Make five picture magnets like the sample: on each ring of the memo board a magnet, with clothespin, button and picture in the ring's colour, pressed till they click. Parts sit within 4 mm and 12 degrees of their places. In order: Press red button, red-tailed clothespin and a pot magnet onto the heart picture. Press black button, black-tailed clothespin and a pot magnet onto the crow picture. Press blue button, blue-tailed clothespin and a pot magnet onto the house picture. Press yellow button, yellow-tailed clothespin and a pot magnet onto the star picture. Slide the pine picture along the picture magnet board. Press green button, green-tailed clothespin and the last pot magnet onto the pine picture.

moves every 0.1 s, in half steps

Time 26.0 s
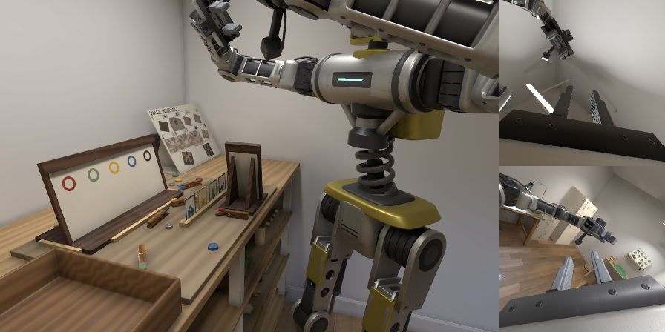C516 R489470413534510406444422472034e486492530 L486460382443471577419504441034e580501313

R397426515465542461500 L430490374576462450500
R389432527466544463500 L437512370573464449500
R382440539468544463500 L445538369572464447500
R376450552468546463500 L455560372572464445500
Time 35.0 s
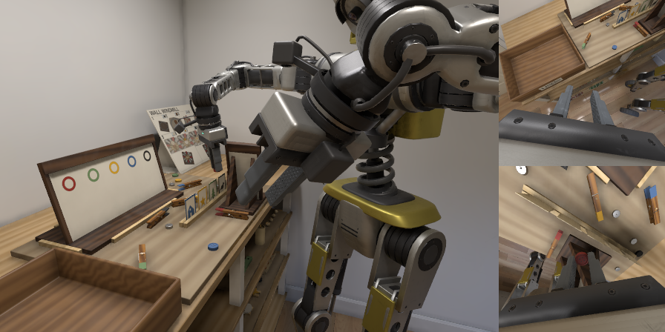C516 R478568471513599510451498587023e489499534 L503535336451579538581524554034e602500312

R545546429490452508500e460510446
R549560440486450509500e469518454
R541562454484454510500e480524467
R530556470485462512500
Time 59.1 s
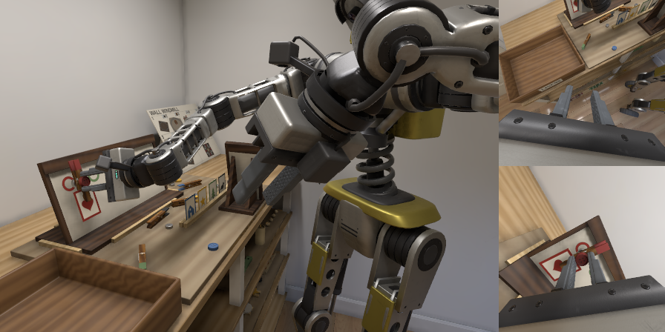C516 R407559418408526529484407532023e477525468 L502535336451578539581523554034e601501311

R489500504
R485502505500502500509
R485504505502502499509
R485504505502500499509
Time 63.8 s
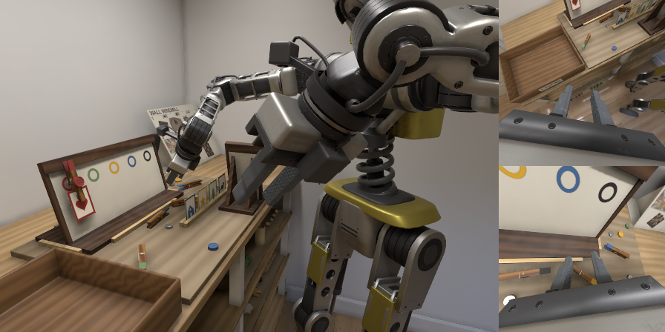C516 R443574473454573550517452586034e477512514 L502535336451578539581523554034e601501311

R560524591473536490500
R559524589471534491500
R558524588471534491500
R558522588471536491500
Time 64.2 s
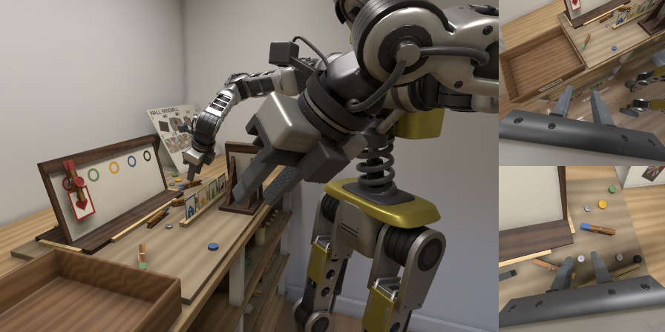C516 R457580495473587541540471587034e490509535 L502535336451578539581523554034e601501311

R558522588473536488500
R558522586473534490500
R560522585471534491500
R560520585471536491500
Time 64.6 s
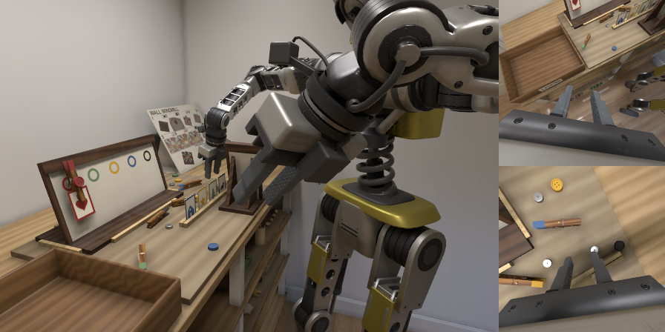C516 R470584513489596526561486578034e510501551 L502535336451578539581523554034e601501311

R559518583470536494500e603458544
R561520582470538494500e603462534
R552520571470536494500e586472521
R539516550472532493500
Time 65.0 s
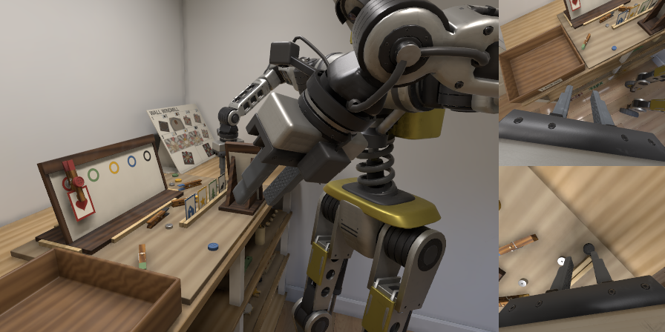C516 R482589529498600506579498561034e531493558 L502535336451578539581523554034e601501311

R522510526482524496500
R508504512493510498500
R501502504497502499500
hold
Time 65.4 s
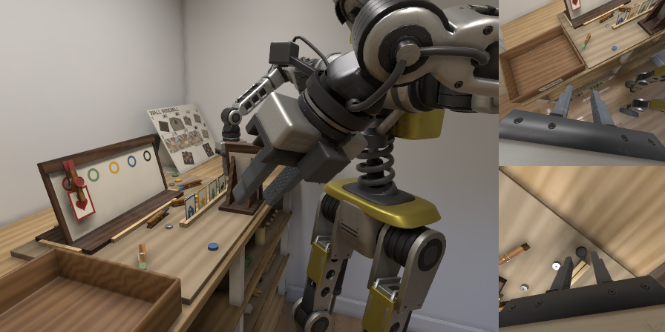C516 R484589532500600500584500554034e535491559 L502535336451578539581523554034e601501311

R499500498
R499506498
R497520499
R498528501502500499500
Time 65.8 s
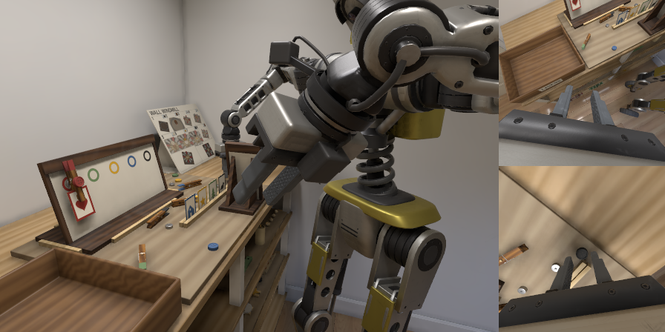C516 R484592532500600500584500554034e534492559 L502535336451578539581523554034e601501311

R498526501
R500520500
R502514499
R500508500
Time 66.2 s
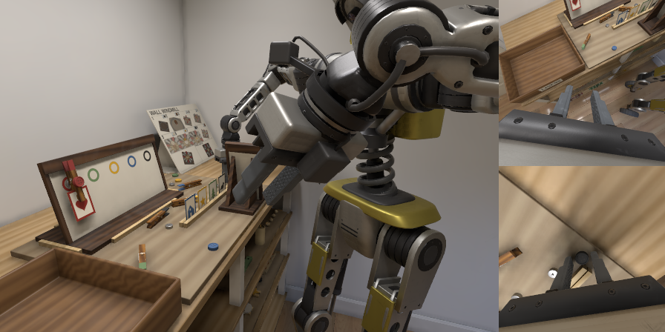C516 R484596532500600500584500554034e530493558 L502535336451578539581523554034e601501311

hold
hold
hold
R500500500500500500466
hold
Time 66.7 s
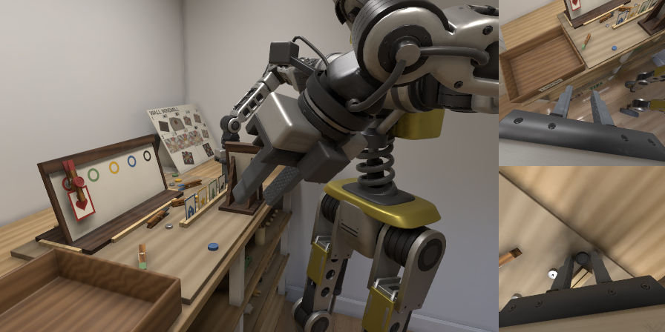C516 R484596532500600500584500554033e530493558 L502535336451578539581523554034e601501311

hold
hold
R500492500
R500476500
R495466491500496500500
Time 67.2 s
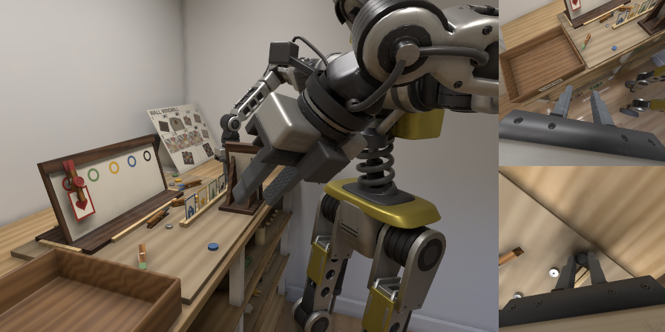C516 R484594532500600500584500554023e531492558 L502535336451578539581523554034e601501311

R487464475500488500500
R475470454500484500500
R465476430500484500500
R457480415500484500500
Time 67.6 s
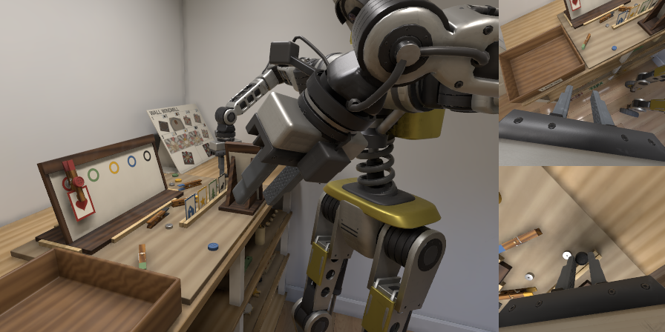C516 R479587522500600500578500562023e528493558 L502535336451578539581523554034e601501311

R454484412500486500500
R454486412500488500500
R454488412500490500500
R454490412498490501500
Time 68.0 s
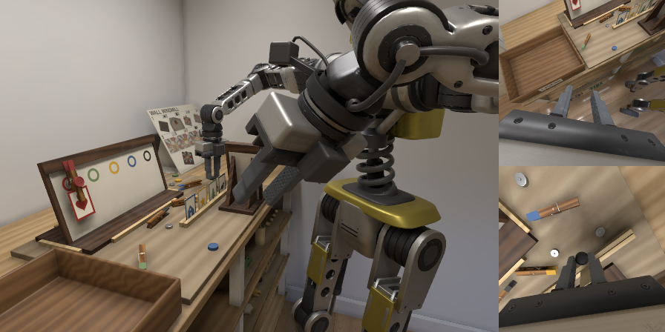C516 R469584503500600501572499570023e512500552 L502535336451578539581523554034e601501311

R452492413498490501500
R454492412500490500500e424522446
R453492410500490500500e426516439
R453492410500490500500
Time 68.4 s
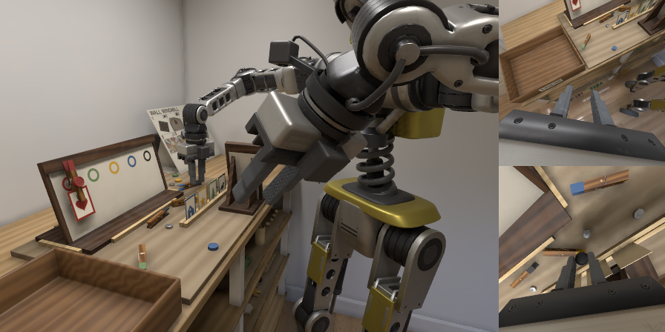C516 R460582486500600500567500574023e496505541 L502535336451578539581523554034e601501311

R454494412500490500500
R454496412499490503500
R454498412498490501500
R454500412500488500500
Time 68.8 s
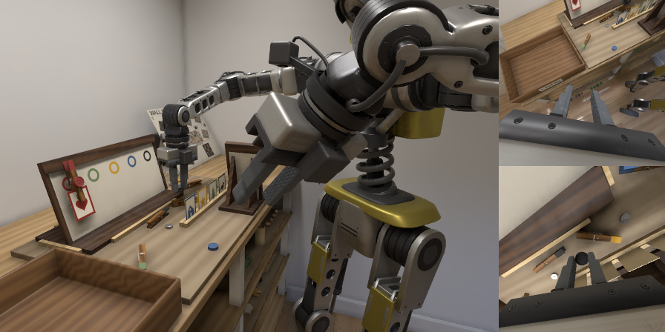C516 R448581465500600500560500580023e483509525 L502535336451578539581523554034e601501311

R453502410500486500500
R459510421501484502500
R469518441499482503500e479508440
R482518466498486501500
